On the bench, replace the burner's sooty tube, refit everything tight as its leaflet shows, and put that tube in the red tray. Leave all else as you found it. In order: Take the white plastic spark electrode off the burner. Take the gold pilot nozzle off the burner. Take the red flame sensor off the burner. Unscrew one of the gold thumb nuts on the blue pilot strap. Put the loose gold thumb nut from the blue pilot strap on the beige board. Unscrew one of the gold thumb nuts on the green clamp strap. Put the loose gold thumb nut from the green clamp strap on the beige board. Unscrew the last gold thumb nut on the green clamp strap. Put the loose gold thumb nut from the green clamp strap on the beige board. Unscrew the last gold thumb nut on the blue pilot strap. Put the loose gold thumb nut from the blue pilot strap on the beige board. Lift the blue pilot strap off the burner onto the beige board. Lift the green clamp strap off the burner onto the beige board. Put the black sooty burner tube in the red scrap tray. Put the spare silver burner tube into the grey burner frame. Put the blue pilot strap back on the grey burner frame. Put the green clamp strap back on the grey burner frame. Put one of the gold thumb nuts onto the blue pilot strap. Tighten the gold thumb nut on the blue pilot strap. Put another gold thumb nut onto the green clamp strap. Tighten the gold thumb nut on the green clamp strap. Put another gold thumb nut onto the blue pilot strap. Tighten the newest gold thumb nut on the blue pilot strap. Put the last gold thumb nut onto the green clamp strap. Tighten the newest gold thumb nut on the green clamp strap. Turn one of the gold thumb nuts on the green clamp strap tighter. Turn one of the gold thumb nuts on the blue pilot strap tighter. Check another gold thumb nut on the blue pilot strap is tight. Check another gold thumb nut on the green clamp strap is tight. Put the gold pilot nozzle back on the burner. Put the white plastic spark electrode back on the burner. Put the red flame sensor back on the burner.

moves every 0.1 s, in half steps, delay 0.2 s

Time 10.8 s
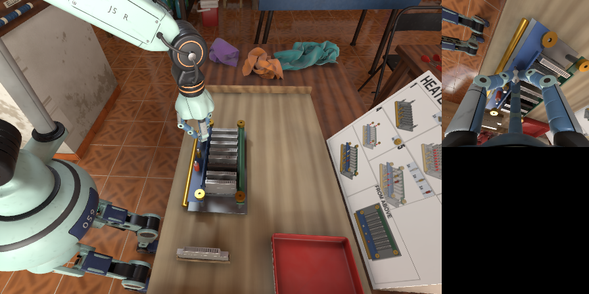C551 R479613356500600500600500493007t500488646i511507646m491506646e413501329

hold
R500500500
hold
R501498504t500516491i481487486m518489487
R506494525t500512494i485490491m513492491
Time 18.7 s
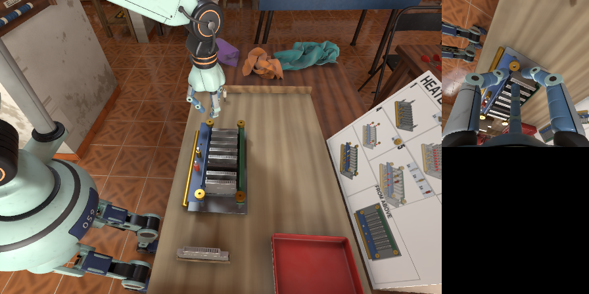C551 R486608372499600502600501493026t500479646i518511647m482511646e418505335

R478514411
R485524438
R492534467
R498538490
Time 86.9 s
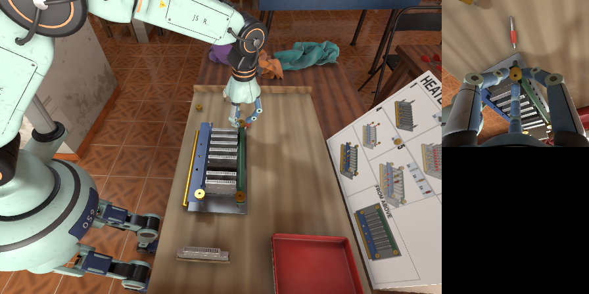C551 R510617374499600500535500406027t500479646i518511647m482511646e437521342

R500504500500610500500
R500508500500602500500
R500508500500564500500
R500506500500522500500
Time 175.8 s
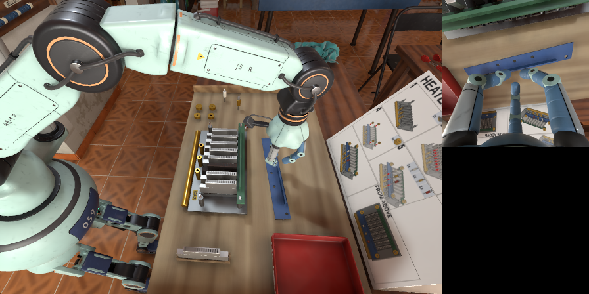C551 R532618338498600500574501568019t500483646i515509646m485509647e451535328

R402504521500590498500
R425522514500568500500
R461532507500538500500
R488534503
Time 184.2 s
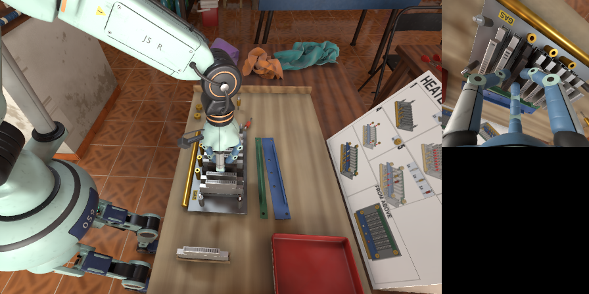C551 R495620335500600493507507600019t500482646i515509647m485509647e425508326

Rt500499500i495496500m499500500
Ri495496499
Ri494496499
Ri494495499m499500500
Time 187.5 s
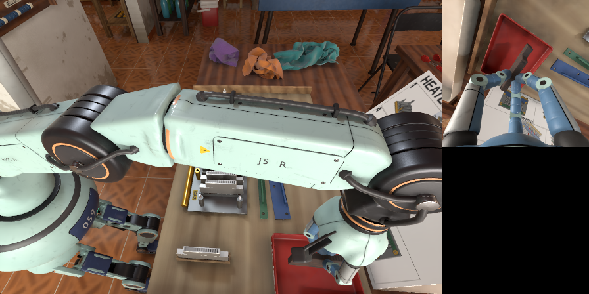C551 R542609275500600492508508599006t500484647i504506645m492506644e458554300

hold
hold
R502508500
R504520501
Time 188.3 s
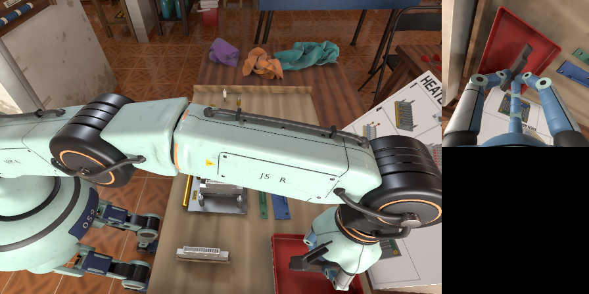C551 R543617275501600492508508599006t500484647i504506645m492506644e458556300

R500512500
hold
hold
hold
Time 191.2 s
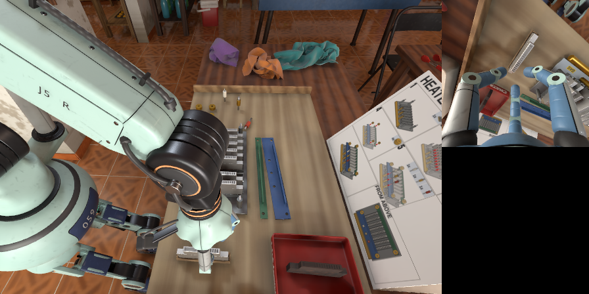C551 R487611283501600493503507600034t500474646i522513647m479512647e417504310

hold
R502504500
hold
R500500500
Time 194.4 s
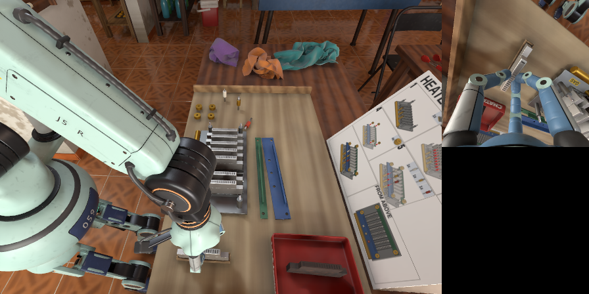C551 R483622283500600493507507600006t500483646i504505645m493505644e420505310

hold
R500486500
R500468500
R500444500
R500426502
R503420520500500498500
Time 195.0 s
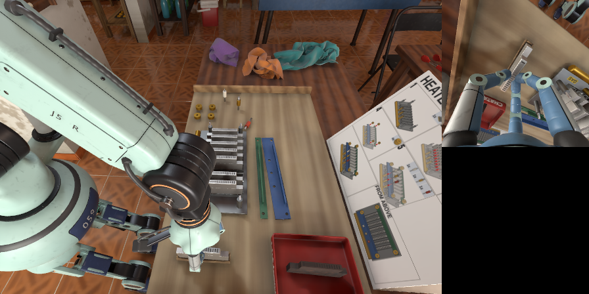C551 R483618283500600493507507600006t500483646i504505645m493505644e416503311

R508426543
R517450578499500496500
R522478608499500496500
R523492622501498496500
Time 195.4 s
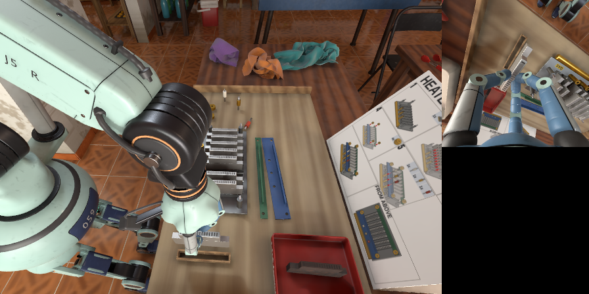C551 R484603288501600492507507599006t500483646i504505645m493505644e410500314

R524498624501498494500
R523502622501500494500
R524504618503500495500
R519514598503498495500
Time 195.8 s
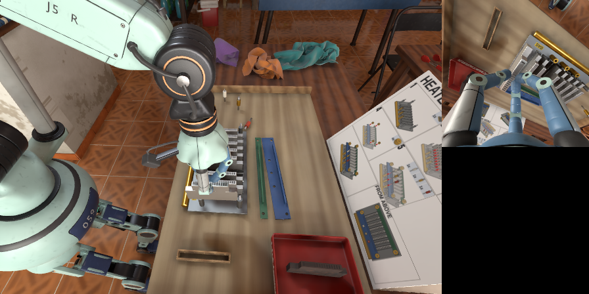C551 R490600316505599491506509599006t500483646i504505645m493505644e409499321

R513526571
R507544537
R504556509
R502552500
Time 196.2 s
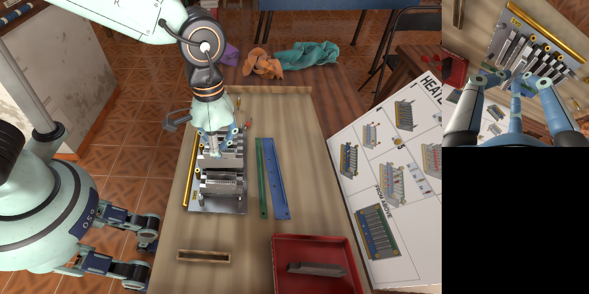C551 R494604335508599491506508600006t500483646i504505645m493505644e414502325

R500538500
R498520500
R500506498500500498500
hold
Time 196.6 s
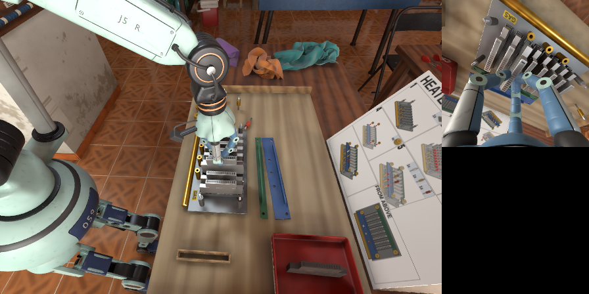C551 R494613335508599492506508600006t500483646i504505645m493505644e418504326

R500498500
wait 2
R500502500
R498506500
R498508500
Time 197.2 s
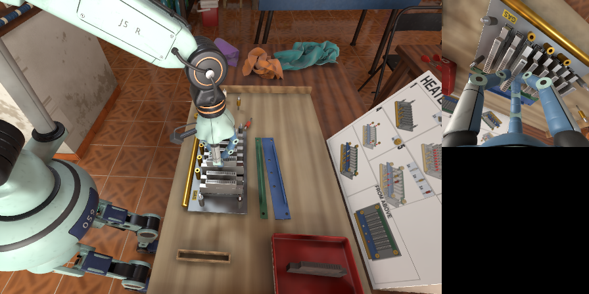C551 R494614335509599492506508600006t500483646i504505645m493505644e418504326

R500510500
R500512500
R500512500
R498510500
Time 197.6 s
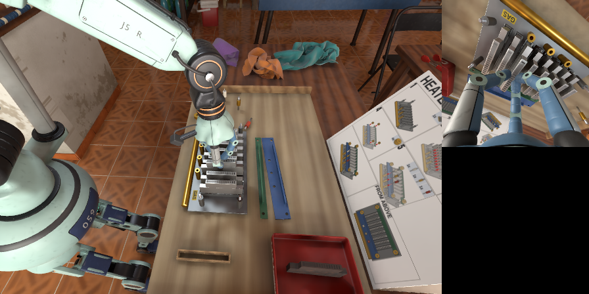C551 R494616335508599492506508600006t500483646i504505645m493505644e418504326

R494506501
R494504499500500502500
R500506500499500506500i488489491
R504508499500500510500
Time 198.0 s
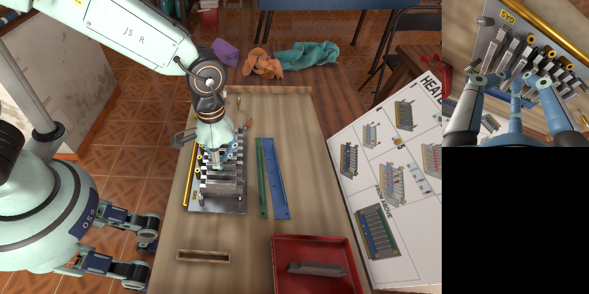C551 R493618335508599492506508600006t500483646i504505645m493505644e419505326

R508508500500500510500
R508508500502500510500
R506506499501500506500
R504504499
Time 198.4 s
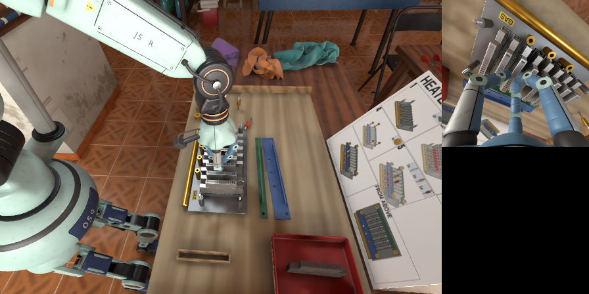C551 R494620335502600492505508600006t500483646i504505645m493505644e424508326

hold
hold
Rt500511495i490491492m509494494
R500502500500498500500t500504498i496496497m503498498
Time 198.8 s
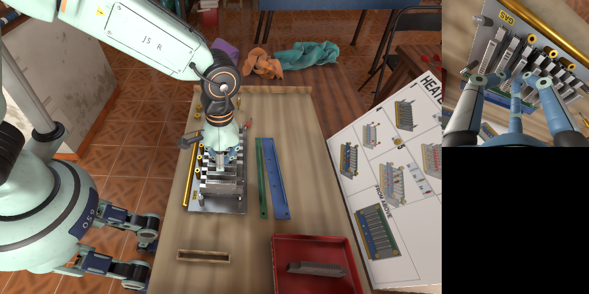C551 R495620335500600493505507600005t500483646i504505645m493505644e425508326

R500500500500500500500t500499500i501500500m499500500
R500500500500502500500t500497500i503501500m497501500
Ri503501500m498501500
R500496500500498500500i502501500
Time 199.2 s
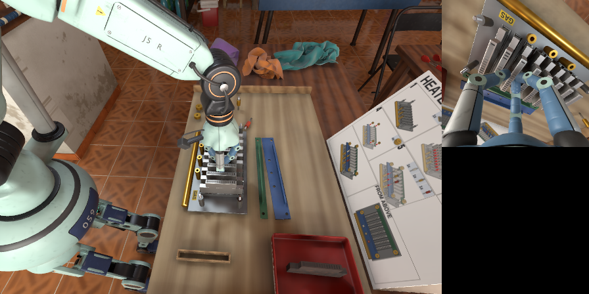C551 R495620335500600493505507600009t500481647i506506646m491506644e424508326

R500474500t500499500
R504454499500502500500
R519458502500508500500t500501500i505502500m498501500
R544472502502512500500t500503500i507502500m496502501
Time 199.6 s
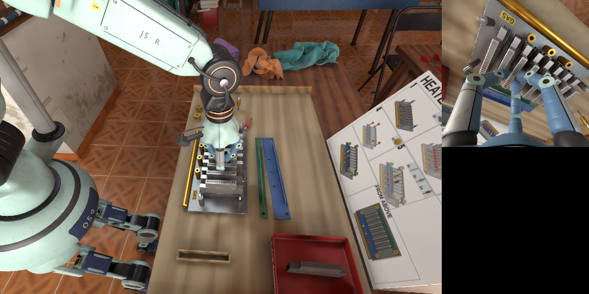C551 R495616335500600493505507600012t500480646i508507646m490507644e423507326

R573486503504518499500t500502500i507502501m496502502
R594494504504526499500m496501502
R602500506504530499500
R605506508505530497500
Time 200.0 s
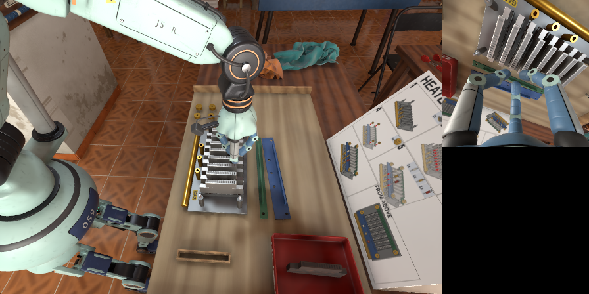C551 R509611336499600495519505598018t500482646i514509646m486509646e431513327

R598524505505530497500
R583542503505528497500
R556558503503524497500
R532564503503518497500
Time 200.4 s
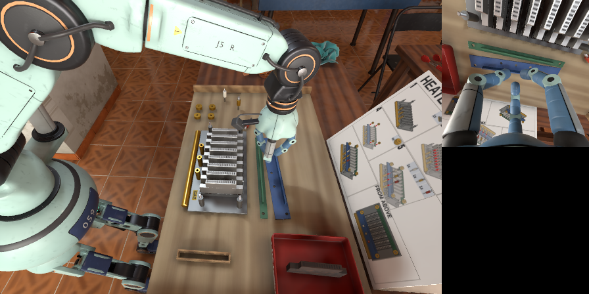C551 R528614337499600498539502592019t500482647i515509646m485508646e444526328

R513550501501510498500
R502532500
R500514500
hold
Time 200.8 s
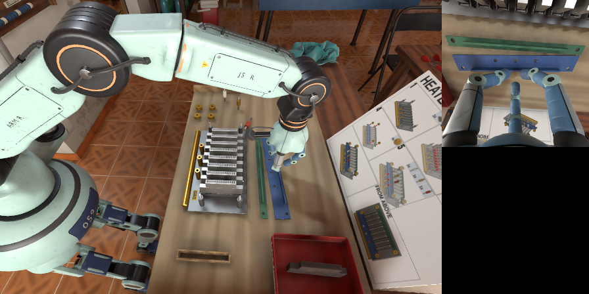C551 R535625337499600500549501587019t500482647i515509646m485508646e452538328

hold
hold
R500512500t500501500i500499500
R500524500
R500532500
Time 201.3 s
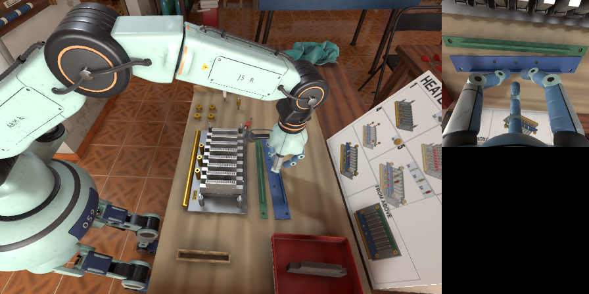C551 R535627338500600500549500587019t500482647i515509646m485508646e452538328

R500530500
R500520500
hold
hold
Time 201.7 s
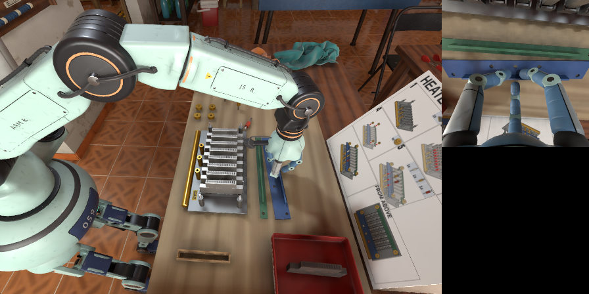C551 R535633338500600500549500587018t500483646i515508646m485508646e454541328

hold
Rt500505500i496498500m504498500
hold
Rt500505500i496498500m504498500
Rt500505500i496498500m504498500
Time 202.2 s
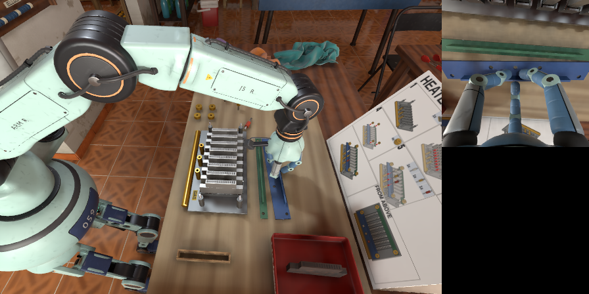C551 R535633338500600500549500587015t500485647i514508647m486508647e454541328

Rt500505500i496498500m504498500
Rt500505500i496498500m501500500
Rt500506500i495497500
Rt500504498i495497498m506496497
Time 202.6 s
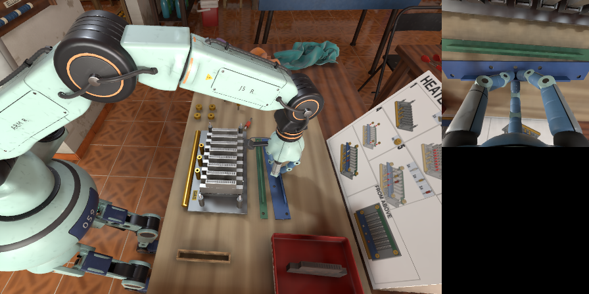C551 R535633337500600500549500587006t500490647i510505647m489506647e454541328

Rt500509494i489494492m513492492
Rt500512492i486492489m518489489
Rt500511493i488494491m516491490
hold
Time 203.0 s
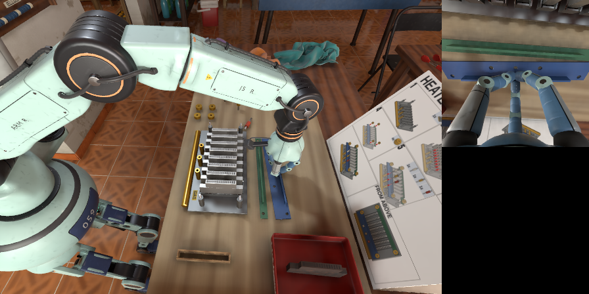C551 R535633338500600499549501587001t500492646i506503646m490506647e454541328

Rt500510494m515491491
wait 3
R500482500
R500462500
R500428500t500511494i487494492m516490490
R496404501
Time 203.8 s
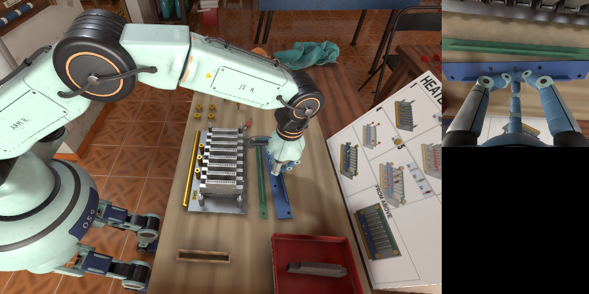C551 R535631338500600500549500587001t500493646i506503645m490506646e453540328

R478406503502502500500t500512493i485493490m518489488
R456426504502506501500t500514492i484492489m519488487
R424456510501508504500t500515491i483491488m520487486
R395482515501508504500
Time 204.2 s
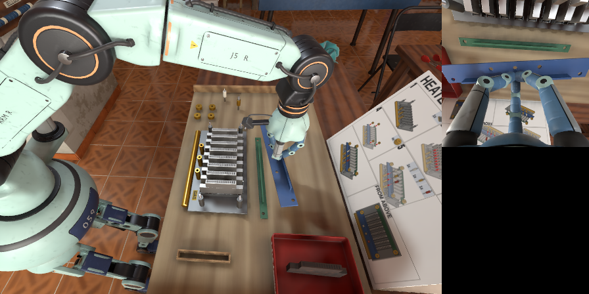C551 R532613338500600500550500587001t500493646i506502645m491506646e449532328

R379494517501508504500
R374496514501510504500
R376498513501510504500
R382500516501508504500
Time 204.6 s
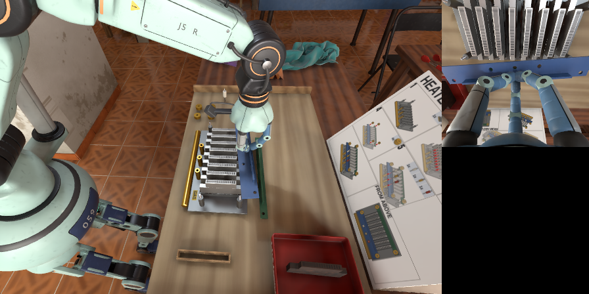C551 R508609341499600501555500583000t500493646i506502645m491506646e433515327

R402508513501508504500
R432516508501506504500
R466522504
R490520502
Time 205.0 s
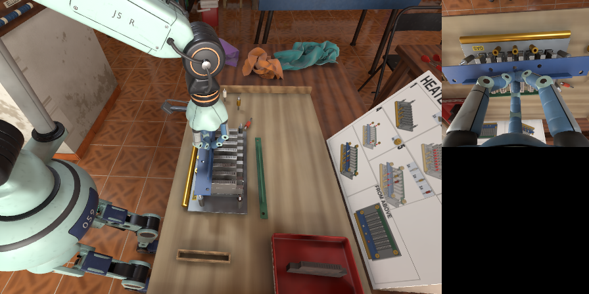C551 R484611344497600502561500579000t500493646i506502645m491506646e414502326

R500512500
R500504500
hold
hold
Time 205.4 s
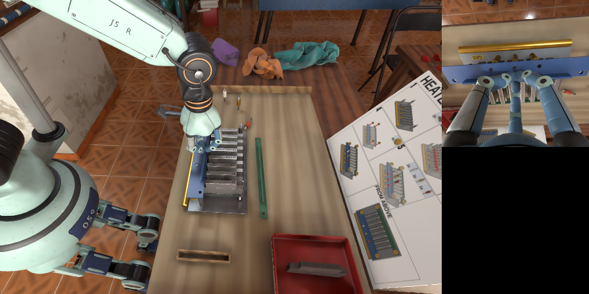C551 R482615344496600502561501579000t500493646i506502645m491506646e415502326

hold
R500500502499502502500
R500502502497504503500
R500506502
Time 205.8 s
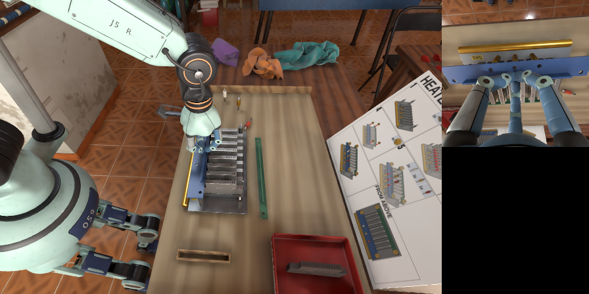C551 R482615344496600501561502579000t500493646i506502645m491506646e416503326

R500508500
R500510500
R500510500
R500508500
